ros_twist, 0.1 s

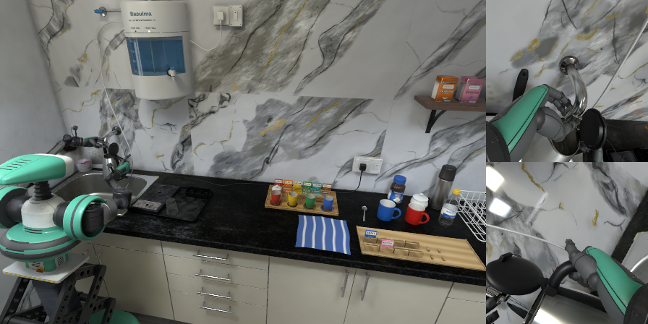R 785 106 152, 74 66 16, 66 -75 3, 0, tips 55 100 78, 22 36 62, 5 39 54, -12 39 53, -29 45 64. L 773 200 249, 7 -90 -43, -100 -9 2, 16, tips 14 -30 123, 24 -63 126, 5 -59 124, -10 -43 56, -22 -42 51. Base. Camera -787 -1073 1010, 88 18 -45, 20 -98 -1

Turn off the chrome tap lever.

right_twist: {linear: {x: 0.000, y: 0.000, z: 0.000}, angular: {x: 0.00, y: 0.00, z: 0.00}}
right_gripper: {position: 0.000}
right_thumb: {thumb_x: 0.000, thumb_y: 0.000, thumb_z: 0.000}
right_index: {index_x: 0.000, index_y: 0.000, index_z: 0.000}
right_middle: {middle_x: 0.000, middle_y: 0.000, middle_z: 0.000}
right_ring: {ring_x: 0.000, ring_y: 0.000, ring_z: 0.000}
right_little: {little_x: 0.000, little_y: 0.000, little_z: 0.000}
left_twist: {linear: {x: 0.000, y: 0.000, z: 0.000}, angular: {x: 0.00, y: 0.00, z: 0.00}}
left_gripper: {position: 0.001}
left_thumb: {thumb_x: 0.000, thumb_y: 0.000, thumb_z: 0.000}
left_index: {index_x: 0.000, index_y: 0.000, index_z: 0.000}
left_middle: {middle_x: 0.000, middle_y: 0.000, middle_z: 0.000}
left_ring: {ring_x: 0.000, ring_y: 0.000, ring_z: 0.000}
left_little: {little_x: 0.000, little_y: 0.000, little_z: 0.000}
cmd_vel: {linear: {x: 0.000, y: 0.000}, angular: {z: 0.00}}
